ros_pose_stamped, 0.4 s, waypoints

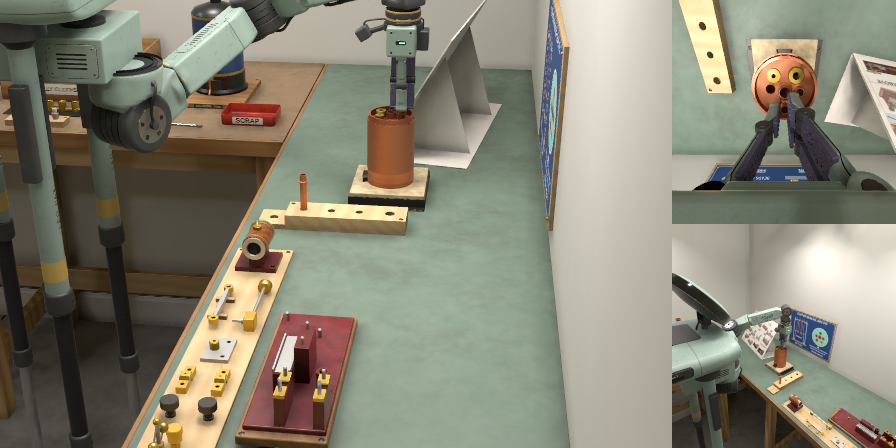R 710 112 185, 0 0 -100, 0 100 0, 8. Camera 852 -1664 783, -13 89 -43, 99 14 -1
pose: {position: {x: 0.7098, y: 0.1119, z: 0.1850}, orientation: {x: -0.001, y: 1.000, z: 0.002, w: 0.001}}
gripper: {position: 0.0085}

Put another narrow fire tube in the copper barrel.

pose: {position: {x: 0.7098, y: 0.1119, z: 0.1810}, orientation: {x: -0.001, y: 1.000, z: 0.002, w: 0.001}}
gripper: {position: 0.0000}
